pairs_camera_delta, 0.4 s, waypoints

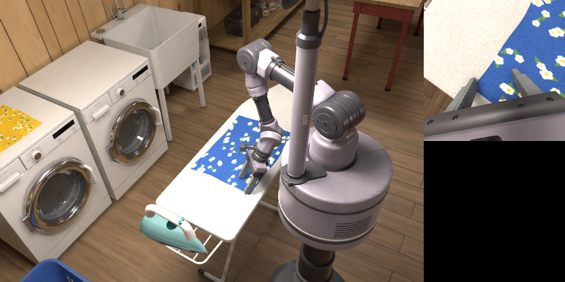R 137 173 1608, -34 74 58, -20 -66 73, 75. Camera 2137, -8 -72 -68

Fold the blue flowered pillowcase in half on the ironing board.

position x=+0 y=+0 z=+7 rotation rx=+0.0 ry=+0.3 rz=+0.3 grip=-25
